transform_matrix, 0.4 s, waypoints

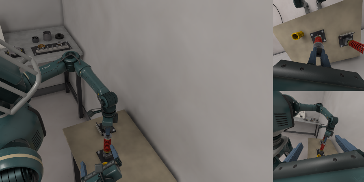R 325 -225 397, 9 98 -19, 90 0 43, 110. L 451 36 211, 0 0 -100, 40 92 0, 14. Base. Camera 177 -742 1143, 36 69 -63, 92 -39 10
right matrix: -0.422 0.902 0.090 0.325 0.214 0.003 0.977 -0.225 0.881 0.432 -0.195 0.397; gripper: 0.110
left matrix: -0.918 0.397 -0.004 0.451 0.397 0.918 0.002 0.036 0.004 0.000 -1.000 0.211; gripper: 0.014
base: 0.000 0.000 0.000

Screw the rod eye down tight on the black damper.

right matrix: -0.422 0.902 0.090 0.325 0.214 0.003 0.977 -0.226 0.881 0.431 -0.194 0.396
left matrix: -0.523 0.852 0.005 0.451 0.852 0.523 -0.003 0.034 -0.005 0.002 -1.000 0.212; gripper: 0.043
base: -0.001 0.001 0.000
